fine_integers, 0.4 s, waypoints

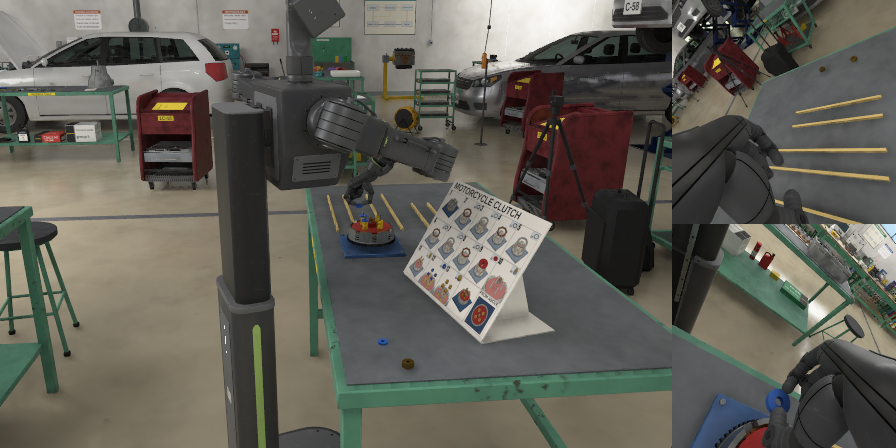R 292 193 1003, 1 -2 -100, -86 50 -2, 9, tips 14 24 90, 15 53 92, 5 38 53, -9 36 47, -18 35 43. L 402 424 1137, 0 0 -100, -91 -42 0, 16, tips 14 -19 91, 14 -59 91, 5 -37 62, -8 -33 56, -18 -33 50. Base. Camera -411 -1367 1504, 36 88 -31, 93 -37 0
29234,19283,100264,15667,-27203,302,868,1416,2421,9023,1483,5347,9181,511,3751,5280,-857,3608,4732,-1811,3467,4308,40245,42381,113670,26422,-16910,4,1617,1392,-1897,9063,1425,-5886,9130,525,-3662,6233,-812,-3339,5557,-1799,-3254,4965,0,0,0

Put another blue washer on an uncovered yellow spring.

29311,19063,100291,15675,-27218,267,0,1391,2926,8722,1584,4681,8888,511,3753,5272,-885,3548,4704,-1776,3468,4300,40299,42132,113762,26435,-16922,-10,1610,1396,-1890,9063,1388,-5852,9125,526,-3663,6243,-812,-3340,5569,-1751,-3290,4883,1764,6472,-1501
